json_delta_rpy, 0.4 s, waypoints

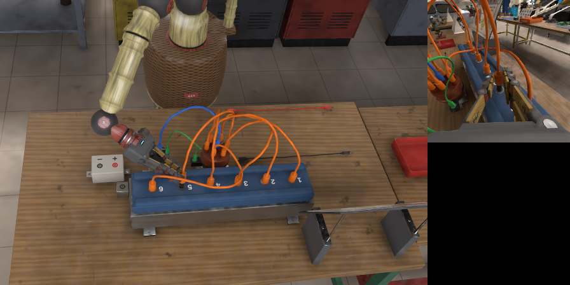R 768 -158 1027, 50 77 -40, 84 -54 2, 21. Base. Camera 1589 -351 2262, -59 21 -78, 20 97 11

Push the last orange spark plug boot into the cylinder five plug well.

{"arm": {"position": {"x": -0.6, "y": 0.5, "z": -5.7}, "rotation": {"roll": 0.0, "pitch": 0.0, "yaw": -0.2}, "grip": 0.00}, "base": {"forward": -0.1, "left": 0.1, "turn_left": 0.0}}
